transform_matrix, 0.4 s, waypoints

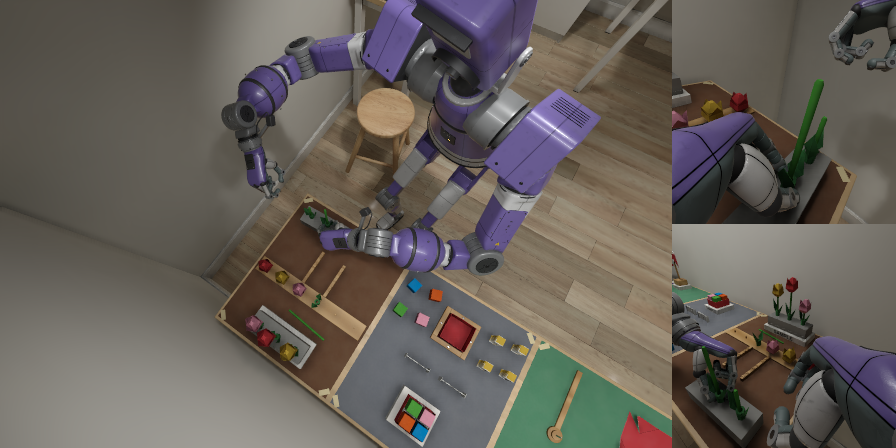R 477 -230 167, -28 41 -87, 83 56 0, 9, tips 18 30 107, 18 64 108, 7 43 74, -10 40 66. L 436 -83 57, -27 -61 -74, -93 37 4, 7, tips 15 -31 125, 16 -60 125, 7 -45 63, -10 -42 56. Base. Camera 601 190 998, -19 -26 -95, -74 67 -4
right matrix: -0.488 0.826 -0.283 0.477 0.716 0.564 0.411 -0.230 0.499 -0.002 -0.867 0.167; gripper: 0.009; thumb: 0.018 0.030 0.107; index: 0.018 0.064 0.108; middle: 0.007 0.043 0.074; ring: -0.010 0.040 0.066
left matrix: -0.249 -0.930 -0.270 0.436 -0.700 0.365 -0.613 -0.083 0.669 0.036 -0.742 0.057; gripper: 0.007; thumb: 0.015 -0.031 0.125; index: 0.016 -0.060 0.125; middle: 0.007 -0.045 0.063; ring: -0.010 -0.042 0.056
base: 0.000 0.000 0.000

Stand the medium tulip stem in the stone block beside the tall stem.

right matrix: -0.488 0.826 -0.283 0.476 0.716 0.564 0.411 -0.230 0.499 -0.002 -0.867 0.167; gripper: 0.008; middle: 0.007 0.043 0.073
left matrix: -0.249 -0.930 -0.269 0.437 -0.700 0.365 -0.614 -0.083 0.669 0.036 -0.742 0.058; gripper: 0.016; thumb: 0.015 -0.025 0.125; index: 0.015 -0.067 0.125; middle: 0.007 -0.044 0.067; ring: -0.010 -0.041 0.062
base: 0.001 0.000 0.000
